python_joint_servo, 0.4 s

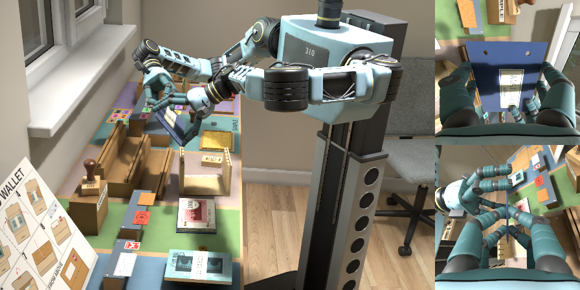R joints 10 47 2 107 110 -87 73, 431 -201 263, 6 89 -45, 68 -36 -64, 0, tips 19 -6 130, 19 6 131, -19 6 130, -19 -6 131. L joints 94 9 -104 114 35 -72 -87, 446 -126 242, 68 -37 -63, 55 -30 78, 108, tips 19 60 131, 19 -64 131, -19 -64 131, -19 60 131. Torso joints 712. Base. Camera 959 1081 795, -44 -79 -42, -89 46 6
right.servo_j([0.176, 0.812, 0.034, 1.875, 1.914, -1.519, 1.276])
right.gripper.move(0.000)
right.move_thumb(0.019, -0.006, 0.130)
right.move_index(0.019, 0.006, 0.131)
right.move_middle(-0.019, 0.006, 0.130)
right.move_ring(-0.019, -0.006, 0.131)
left.servo_j([1.640, 0.150, -1.808, 1.997, 0.613, -1.248, -1.526])
left.gripper.move(0.108)
left.move_thumb(0.019, 0.060, 0.131)
left.move_index(0.019, -0.064, 0.131)
left.move_middle(-0.019, -0.064, 0.131)
left.move_ring(-0.019, 0.060, 0.131)
torso.move(0.712)
base.move(0.000, 0.000, 0.000)

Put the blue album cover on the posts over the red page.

right.servo_j([0.177, 0.813, 0.034, 1.873, 1.914, -1.520, 1.276])
right.move_thumb(0.019, 0.013, 0.119)
right.move_index(0.019, -0.025, 0.109)
right.move_middle(-0.019, -0.023, 0.109)
right.move_ring(-0.019, 0.027, 0.108)
left.servo_j([1.641, 0.151, -1.808, 1.997, 0.614, -1.248, -1.527])
left.gripper.move(0.088)
left.move_thumb(0.019, 0.048, 0.133)
left.move_index(0.019, -0.042, 0.135)
left.move_middle(-0.019, -0.042, 0.135)
left.move_ring(-0.019, 0.040, 0.135)
